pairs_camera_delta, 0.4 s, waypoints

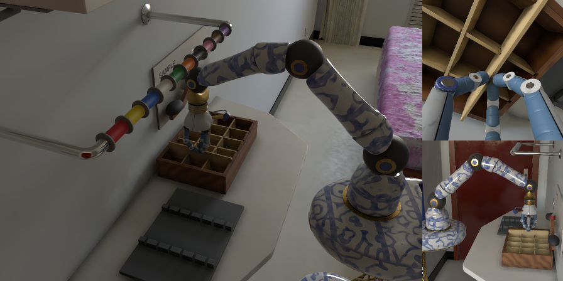R -39 26 1284, 1 82 58, -36 54 -76, 7, tips 0 -15 145, 7 6 145, -8 6 145. Base. Camera 873, -1 -81 -58

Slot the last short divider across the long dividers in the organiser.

position x=+59 y=-51 z=-20 rotation rx=+0.3 ry=+0.6 rz=-0.1 grip=+47 thumb thumb_x=+0 thumb_y=-22 thumb_z=+1 index index_x=+24 index_y=+12 index_z=+1 middle middle_x=-22 middle_y=+12 middle_z=+1 | base forward=+0 left=+0 turn_left=+0.0
